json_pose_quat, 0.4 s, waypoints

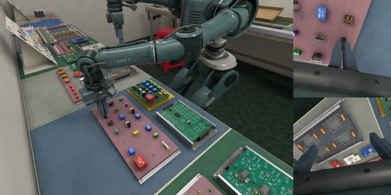R 485 -22 205, 0 0 -100, 0 100 0, 110. L 624 306 42, 0 0 -100, 94 35 0, 6. Base. Camera 572 768 454, -20 -75 -63, -96 29 -4
{"right": {"position": [0.485, -0.022, 0.205], "rotation": [0.000, 0.000, 1.000, 0.000], "gripper": 0.110}, "left": {"position": [0.624, 0.306, 0.042], "rotation": [0.001, -0.571, -0.821, 0.000], "gripper": 0.006}, "base": [0.000, 0.000, 0.000]}

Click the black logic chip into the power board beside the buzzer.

{"left": {"position": [0.583, 0.320, 0.065], "rotation": [0.001, -0.366, -0.931, -0.002], "gripper": 0.000}}
